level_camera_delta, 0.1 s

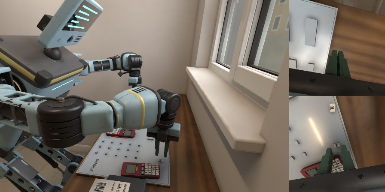R 81 405 508, 0 100 0, 97 0 -24, 21. L -49 346 963, 0 100 0, 12 0 99, 3. Base. Camera 460, 2 34 94, 100 -4 0

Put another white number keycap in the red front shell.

R500505501500500500500 L500500500500500500504 B500500500
